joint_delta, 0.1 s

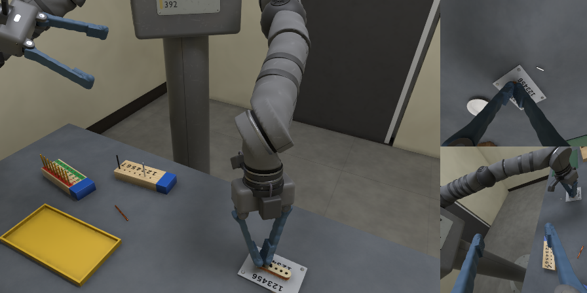R joints 13 56 8 118 -89 102 -55, 395 -238 315, 3 90 -43, 89 -22 -40, 124. L joints 80 -8 -108 23 -107 76 -168, 729 23 31, 19 0 -98, 0 100 0, 0. Camera 1090 -145 548, -80 19 -57, 23 97 1

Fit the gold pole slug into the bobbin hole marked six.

L506506493523490498546500
